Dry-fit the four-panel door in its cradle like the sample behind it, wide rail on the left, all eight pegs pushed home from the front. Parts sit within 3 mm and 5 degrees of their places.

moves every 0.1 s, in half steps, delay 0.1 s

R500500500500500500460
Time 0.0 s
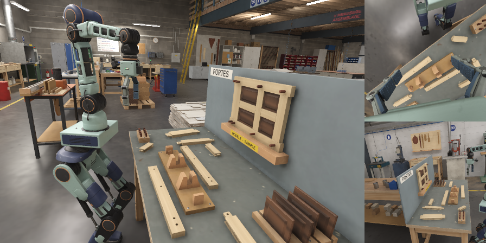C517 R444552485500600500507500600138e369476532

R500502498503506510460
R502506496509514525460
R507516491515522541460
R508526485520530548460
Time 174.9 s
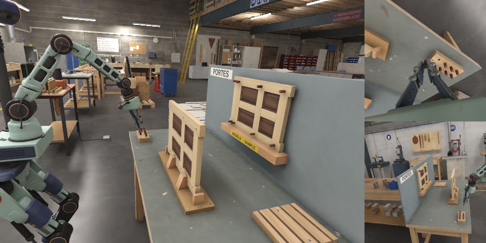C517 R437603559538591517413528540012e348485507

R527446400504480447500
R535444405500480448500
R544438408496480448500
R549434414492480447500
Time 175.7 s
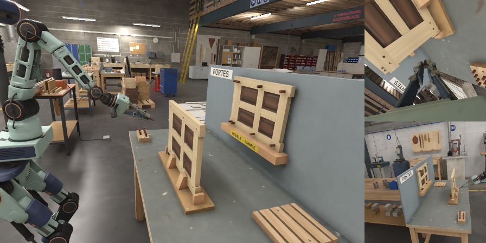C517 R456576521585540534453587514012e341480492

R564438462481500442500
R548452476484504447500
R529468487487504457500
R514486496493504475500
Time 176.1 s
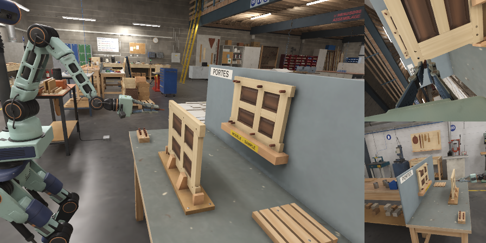C517 R467564514595507532492600502012e354486492

R506496499497502490500
hold
hold
hold
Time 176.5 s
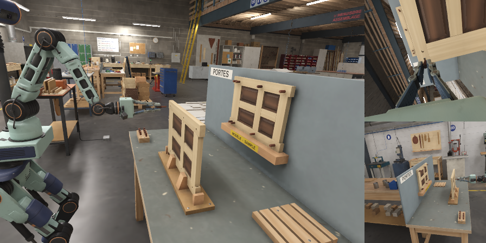C517 R469563514595500530500600499012e356487492

hold
R513498507
R525496511500500502500
R527498511
R521498508500500502500
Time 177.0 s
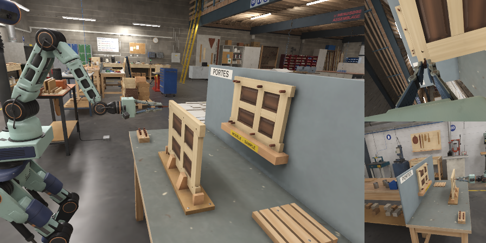C517 R472563515595501530499600500012e357488493

R519500506500500502500
R521500508498500502500
R523500507498500504500
R523500507
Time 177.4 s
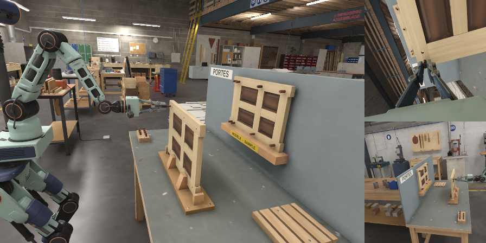C517 R477562517595503530498600499012e358489494

R513502505
hold
hold
R510502503498498502500
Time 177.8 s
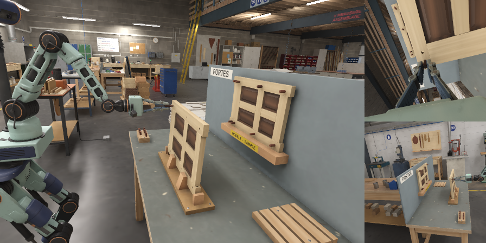C517 R479562517595503530497600499012e359489494

R519502506498498504500
R523502507498500504500
R521502508500500504500
R519502506
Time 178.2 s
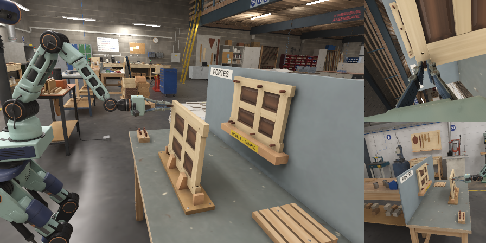C517 R483562519595506530494600498012e360490494

R517502504
R510502503498500500500
hold
R496502498500500498500
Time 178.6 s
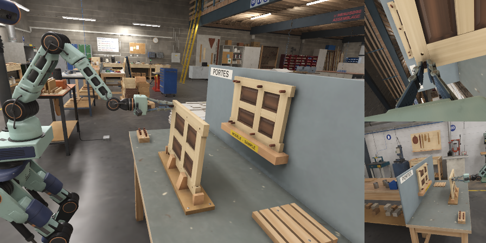C517 R485562519595507531494600498012e361490494

R485502496502500496500
R481504494503500494500
R479504494503500492500
R487502495
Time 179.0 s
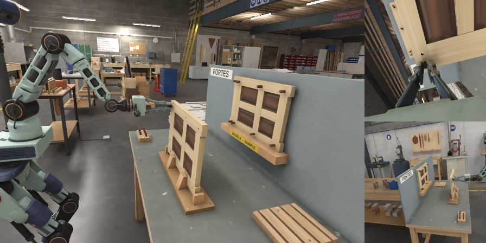C517 R481563518595502531498600500012e362491494

hold
R500500500
hold
R500500500500500500510
hold
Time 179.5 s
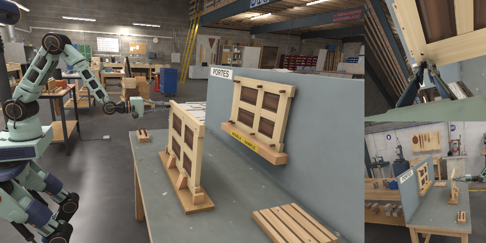C517 R480563518595501531499600500012e361491494

hold
hold
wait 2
R500500500
hold
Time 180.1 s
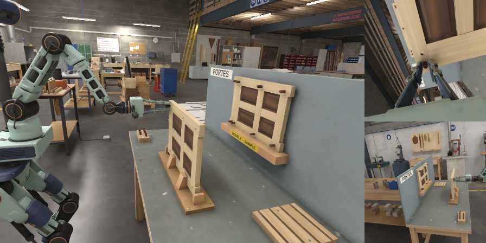C517 R480563518595501531499600500022e361491494

R496500498
R477500495
R458500489
R447504490497500510500
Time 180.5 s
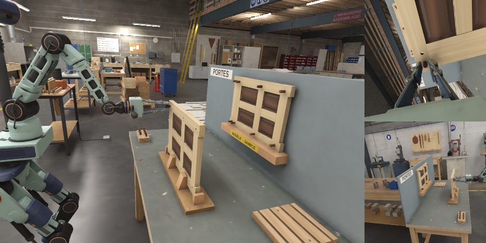C517 R477563517595501531499600500022e359489494

R445514498497498525500
R457530525497498541500
R472550552496498555500
R482564572499500561500
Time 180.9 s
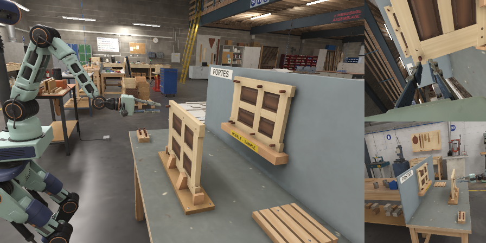C517 R467568520592523532477597497022e346482494

R485566580501506562500
R485570584503510562500
R482570587505514560500
R478572589507518558500
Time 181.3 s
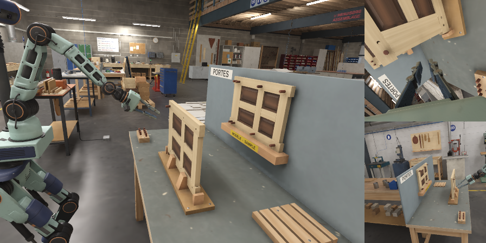C517 R463582537574561528436577500022e348483498

R472570594506520556500
R466566594504524556500
R464562593502526552500
R460558593498528551500
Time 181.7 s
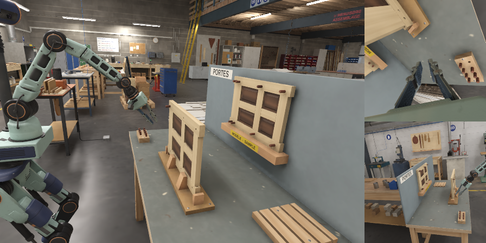C517 R457597557547586520412544516022e359491509

R460556589494530549500
R458554587491532547500
R459552583489530546500
R471544560490524537500
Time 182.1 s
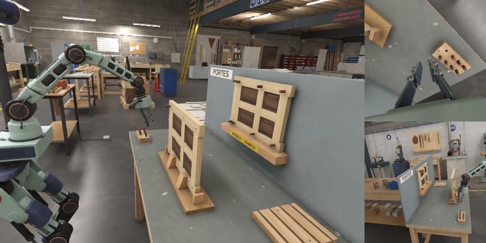C517 R447609577516598507407512535022e372509526

R482536536491518527500
R492520515
hold
R500498498500500500500
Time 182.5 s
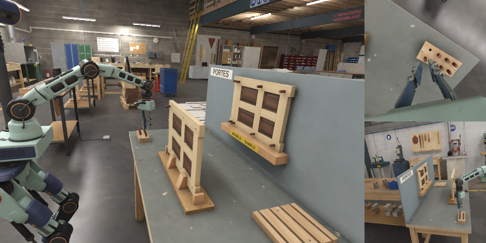C517 R444616584500600500411500545022e377519533

hold
hold
R498522498
R498544496
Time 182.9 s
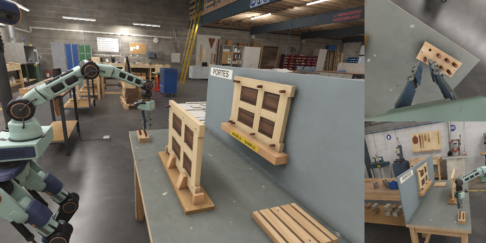C517 R444616584500600500411500545022e377520533

R500554498
R500544500
R500526500
hold
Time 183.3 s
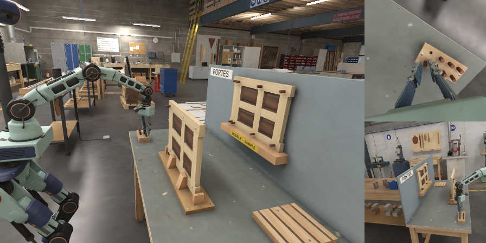C517 R443626583500600500411500545022e378523534

hold
R500500500502500500478
hold
hold
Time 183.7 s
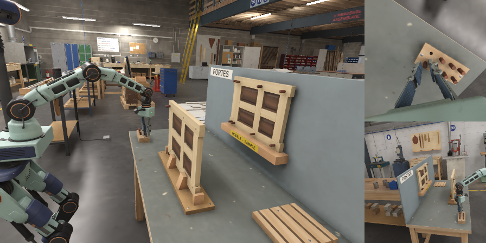C517 R443627583500600501411500545018e379523533

hold
hold
hold
R500496500
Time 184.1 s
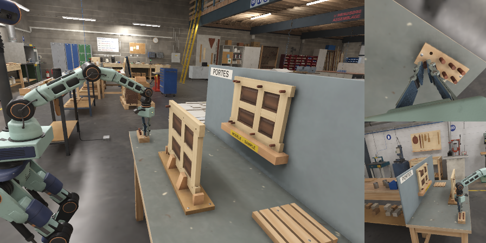C517 R443627583500600501411499545012e379523533

R500478500
R500458500
R500450500
R498456500
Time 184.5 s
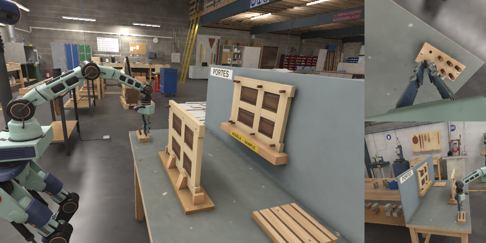C517 R443619583500600501411500545012e377520532

R500476500
R500492500
hold
hold
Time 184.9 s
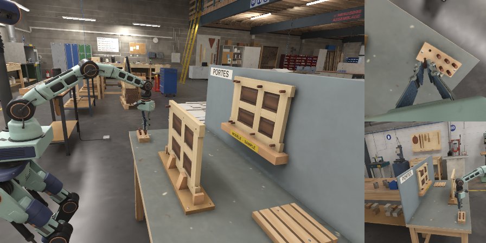C517 R443616583500600501411499545012e377519532

R506480481501496490500
R514462460504494479500
R518458428509490471500
R523472403508486465500
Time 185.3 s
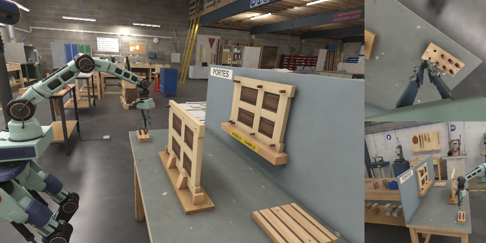C517 R446610575513599504409510541012e370506525

R524478389506484463500
R519480383504482463500
R515484386502482464500
R515482384500484464500
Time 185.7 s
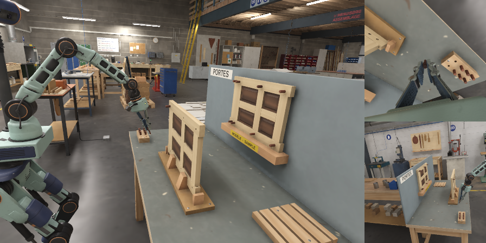C517 R451605550539591513411534530012e359491509

R513476386500484462500
R515472388497482460500
R516464390495482456500
R518456393495484452500
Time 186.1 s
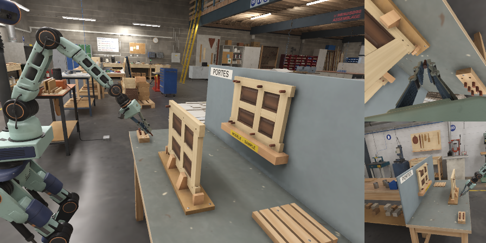C517 R455599526563575519422560518012e350484496

R523446401492484449500
R528434412492484445500
R532424432491484441500
R537414452491486439500
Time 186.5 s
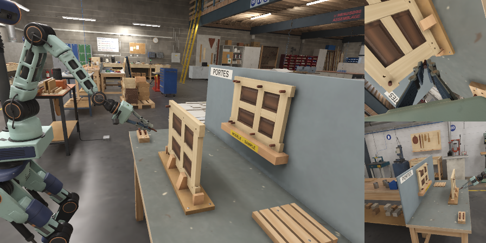C517 R460585507585545526452587507012e347483490

R544410479491490441500
R546410499491492441500
R538422514494496450500
R527442521498498462500e534520496
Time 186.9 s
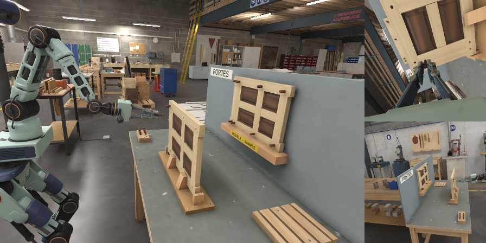C517 R469567505595509530490600499012e354486489

R514468517499498478500
hold
hold
hold
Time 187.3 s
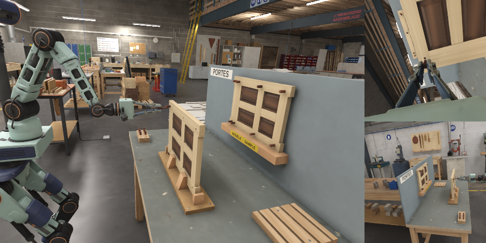C517 R470563507595500530500600499012e356488488

R517498504500500502500
R529496509500500504500
R529498511
R521500508
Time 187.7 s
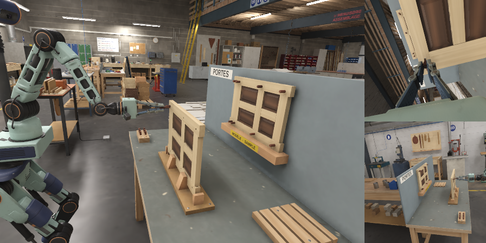C517 R475562508595501531499600499012e358488489

R521502506500500502500
R523500505498500502500
R523500507498500502500
R523500505498500502500
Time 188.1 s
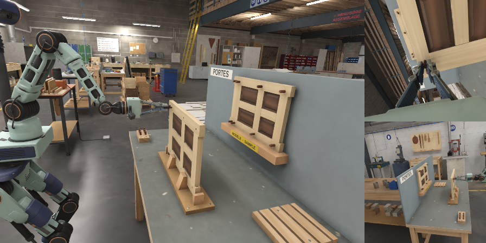C517 R480562510595503531497600499012e360490489

R512500503500500502500
R504500502
hold
hold
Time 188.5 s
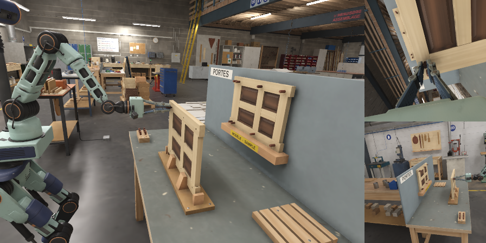C517 R482562510595504531496600499012e360490489

hold
R508500503498500502500
R517500504498500504500
R521500506
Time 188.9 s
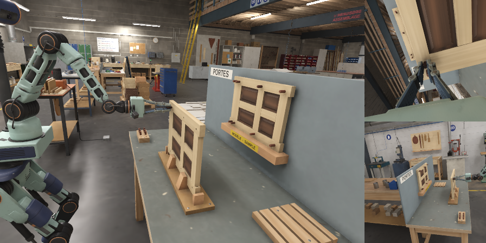C517 R483562511595505531495600498012e360490490

R519500506500500502500
R519500506
R517500506498500502500
R510500503
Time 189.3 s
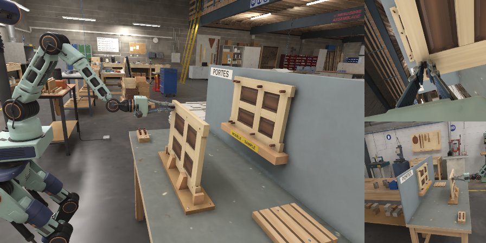C517 R487562512595507531494600498012e362491490

R506500501500500500500
R496502498502500498500
R487502495501500494500
R481504494503500492500
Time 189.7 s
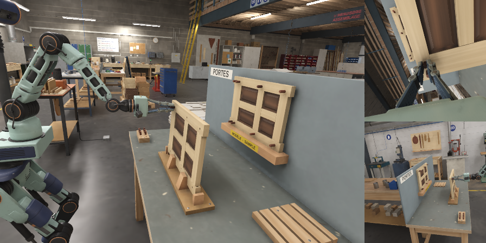C517 R486562512595505531496600498012e362491490

R479504494503500492500
R485502496
hold
hold
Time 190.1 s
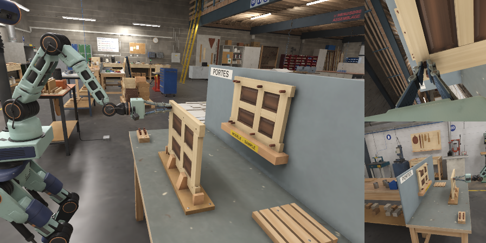C517 R483563511595501531499600500012e362492490

hold
R500500500500500500510
hold
hold
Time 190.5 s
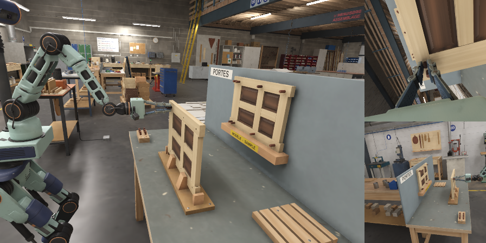C517 R483563511595501531499600500022e362492490

hold
R490500497
R467500490
R446504486501500506500
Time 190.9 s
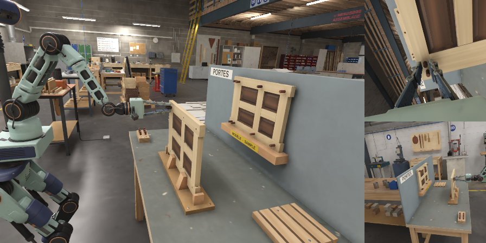C517 R479563510595501530499600500022e361490489

R438510489502500516500
R440532505502500532500
R447564530503500548500
R456582553507502558500
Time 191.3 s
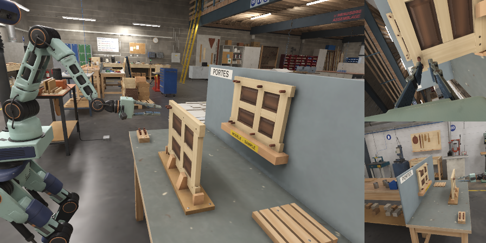C517 R467570511593522531477597501022e349484490

R468588568509506559500
R475584579509508559500
R476580587509510557500
R474570594508514555500
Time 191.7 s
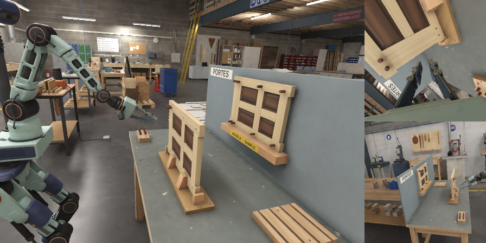C517 R460588527577557528438578509022e348483495

R471562598506516556500
R467552602506518552500
R464544605504520550500
R460536609501520548500
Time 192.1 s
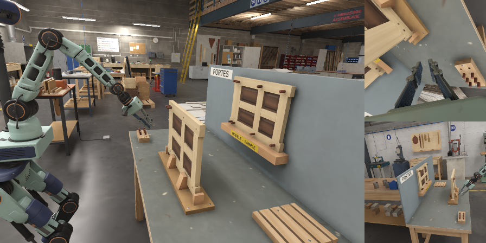C517 R453600549553582522415548522022e354487505

R456528608499520546500
R452522606495520543500
R450518604493520541500
R447520603491520541500
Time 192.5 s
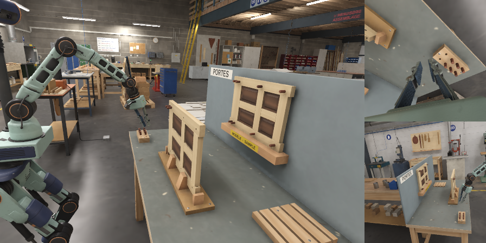C517 R443605573526596512408520535022e361496520

R448528594486520540500
R458538575488516534500
R475546543491510523500
R490538517495504513500
